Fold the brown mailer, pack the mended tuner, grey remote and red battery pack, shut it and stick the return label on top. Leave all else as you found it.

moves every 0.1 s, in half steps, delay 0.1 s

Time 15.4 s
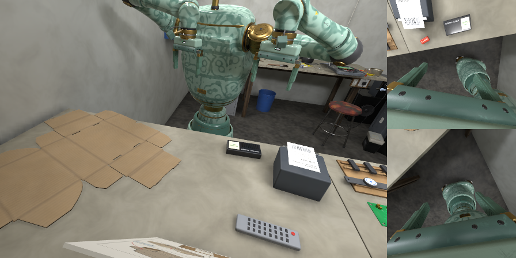C532 R499559460500600501420500560110e436492494 L570552407501600500419501559110e635524425

hold
L498500502
L488506499503498503500
L472514496507498506500
L454522494510498508500e471522473
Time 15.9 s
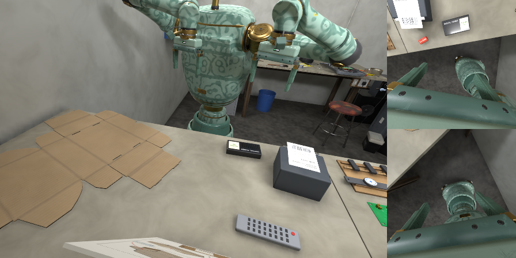C532 R499559460500600501420500560110e436492494 L568553407499600502419498558110e634524424

R500498502 L434528491512496511500e462522467
L415532493512496511500e444526457
L400536496512496509500e427526451
R500500500 L389536500509498506500e415516450
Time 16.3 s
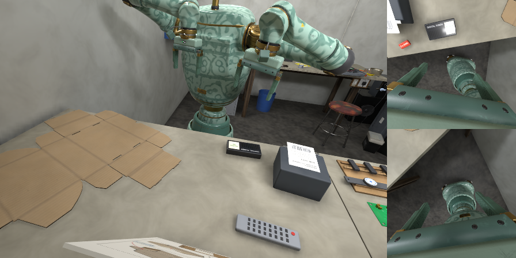C532 R499558460500600501420500560110e436491494 L553560405492599511418487555110e625530416

L385534501504500501500e406504452
L386532505500500498500e399490457
L392530505495500497500e405480464
L405526501489502495500e410472474
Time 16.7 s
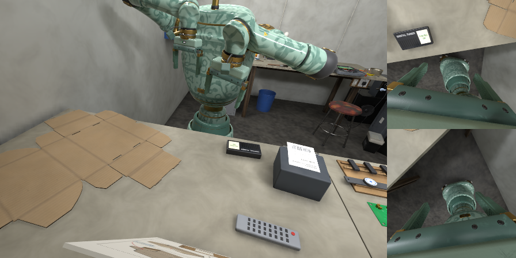C532 R499559460500600501420500560110e436491494 L528568405494599514417487555110e604531405

L422522499485502495500e422468483
L439516497483500494500e437466490
L456510494484500497500e452472495
L470506495488500497500e467480499
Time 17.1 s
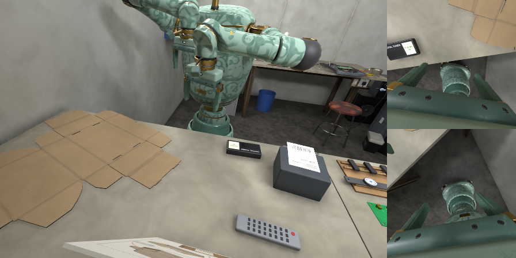C532 R499558460500600501420500560110e436492494 L512573404500600504417497556110e586524401

L486502499e482490500
Le498498500
L500500500
hold
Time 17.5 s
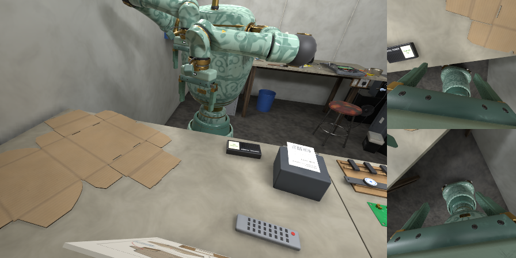C532 R499559460500600501420500560110e436492494 L509574403500600500417500556110e581522400

hold
hold
hold
L502498502
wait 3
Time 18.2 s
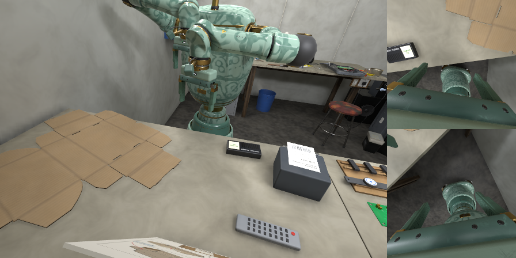C532 R499559460500600501420500560110e436492494 L509574403500600500417500556110e581522400

hold
B502501500
B504503500
B507505501
B509507501
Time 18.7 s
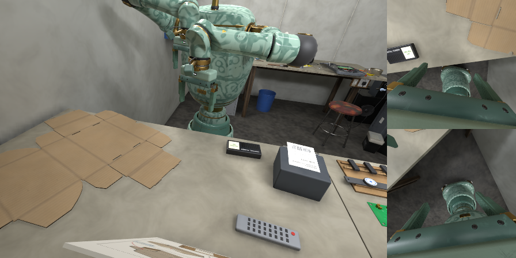C532 R499559458500600501420500560110e436492493 L509574402500600500417500556110e581522399

B511509501
B513510501
B515512501
B517513501
